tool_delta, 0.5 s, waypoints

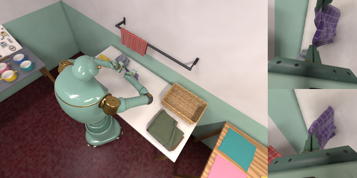R 69 1110 844, 32 69 65, -45 71 -54, 3. L -27 1113 921, 57 70 42, -46 70 -55, 2. Base. Camera 1288, 5 86 51, 100 -6 0

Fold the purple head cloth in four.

R501499499500500500501 L502500499500500500501 B459448500
